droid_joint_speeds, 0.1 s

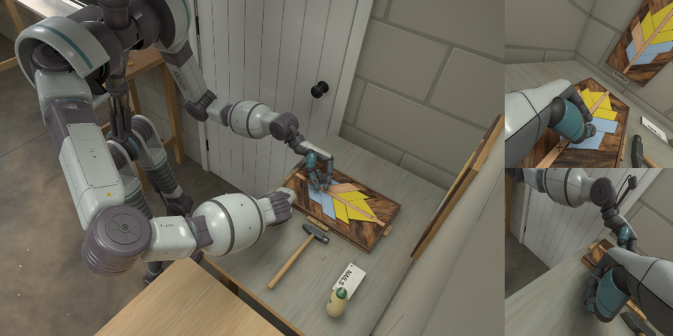R joints 83 40 -104 98 106 -32 -49, 577 -7 859, 1 10 -99, 1 99 10, 0, tips 25 49 132, 28 66 135, 9 54 83. L joints 11 17 -9 112 19 -50 72, 667 138 911, 41 -72 -56, -83 -55 10, 0, tips 22 -44 153, 24 -72 155, 8 -54 93. Torso joints 557. Base. Camera 787 -750 1897, -27 63 -73, 90 43 3

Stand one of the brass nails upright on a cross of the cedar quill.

[0.00, 0.00, 0.00, 0.00, 0.00, 0.00, 0.00, 1.00, 0.000, 0.000, 0.000, 0.000, 0.000, 0.000, 0.000, 0.010, -0.005, 0.00, 0.00, 0.00, 0.00, 0.00, 0.00, 0.00, 1.00, 0.000, 0.000, 0.000, 0.000, 0.000, 0.000, 0.000, 0.000, 0.000, 0.000, 0.000, 0.000, 0.00]
